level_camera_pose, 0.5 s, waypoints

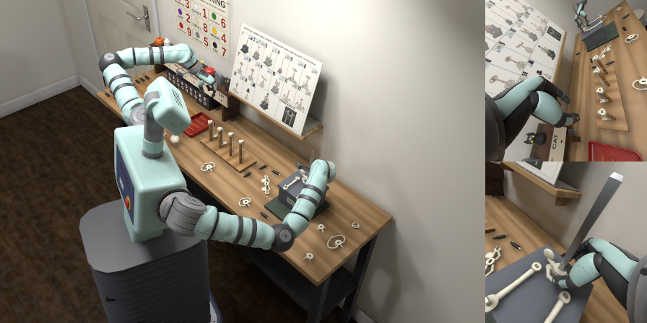R 268 1280 1283, -32 92 21, 53 -1 85, 17, tips 12 19 105, 13 59 106, 5 37 56. L -133 1159 1654, 0 100 -1, -98 0 18, 14, tips 13 -21 105, 13 -58 106, 6 -37 62. Base. Camera 1409, 1 68 73, 100 -1 0
R567820571468592521553499585017t500500500i500500500m500500500 L467790664500600499402500518014t500500500i500500500m500500500 B500500500

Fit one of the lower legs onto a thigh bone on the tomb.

R570816569i500501500m500500505
